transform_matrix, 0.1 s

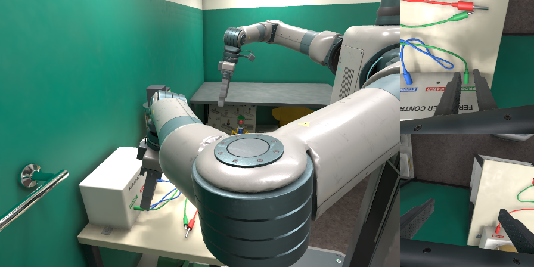R 514 -282 182, 17 1 -99, -5 100 0, 128. L 616 302 78, 29 6 -96, -21 98 0, 25. Camera 350 751 490, 23 -88 -41, -97 -24 -3
right matrix: -0.984 -0.047 0.171 0.514 -0.046 0.999 0.009 -0.282 -0.171 0.001 -0.985 0.182; gripper: 0.128
left matrix: -0.935 -0.209 0.288 0.616 -0.201 0.978 0.060 0.302 -0.294 -0.002 -0.956 0.078; gripper: 0.025

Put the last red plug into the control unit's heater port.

right matrix: -0.984 -0.047 0.171 0.514 -0.047 0.999 0.009 -0.282 -0.171 0.001 -0.985 0.183
left matrix: -0.886 -0.392 0.247 0.602 -0.377 0.920 0.109 0.301 -0.270 0.003 -0.963 0.087
